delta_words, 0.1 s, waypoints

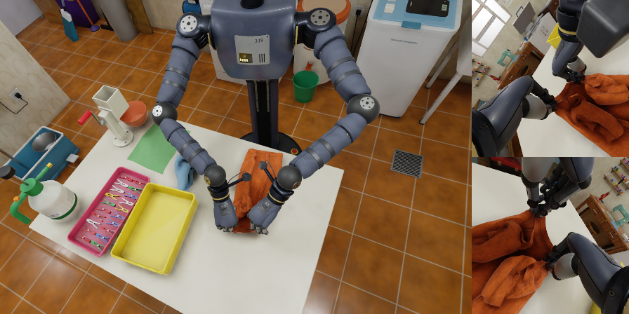R -129 983 330, 0 100 0, 21 0 -98, 0, tips 13 40 123, 22 48 125, 4 44 123, -12 47 122, -28 49 109. L -33 919 304, -4 99 -15, 81 12 58, 0, tips 15 -41 125, 21 -52 126, 5 -50 125, -13 -47 122, -28 -49 109. Base. Camera 1879, -10 84 53, 99 12 0

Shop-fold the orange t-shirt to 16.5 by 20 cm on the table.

R left 1 down 2 tipaway 0 open 1t506530485i497481490m501494497r500501500l500501500 L down 2 near 2t505464480i498522490m500509495r500500500l500500500 B500500499
